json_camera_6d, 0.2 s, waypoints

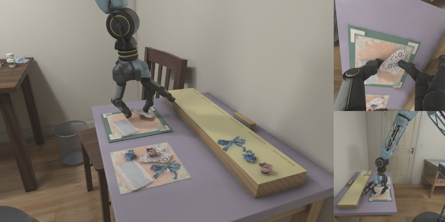R -104 -7 816, 7 88 47, 86 -29 42, 43, tips 0 -32 176, 30 124 157, 0 34 178, -30 124 157. Base. Camera 373, 1 -91 -42
{"arm": {"position": [-0.104, -0.007, 0.816], "rotation": [-0.507, -0.368, 0.779, 0.859, -0.294, 0.420], "gripper": 0.043, "thumb": [0.000, -0.032, 0.176], "index": [0.030, 0.124, 0.157], "middle": [0.000, 0.034, 0.178], "ring": [-0.030, 0.124, 0.157]}, "base": [0.000, 0.000, 0.000]}

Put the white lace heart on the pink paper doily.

{"arm": {"position": [-0.108, -0.003, 0.818], "rotation": [-0.507, -0.366, 0.781, 0.861, -0.250, 0.443], "gripper": 0.043, "thumb": [0.000, -0.034, 0.176], "index": [0.030, 0.124, 0.157], "middle": [0.000, 0.031, 0.178], "ring": [-0.030, 0.124, 0.157]}, "base": [0.000, 0.000, 0.000]}
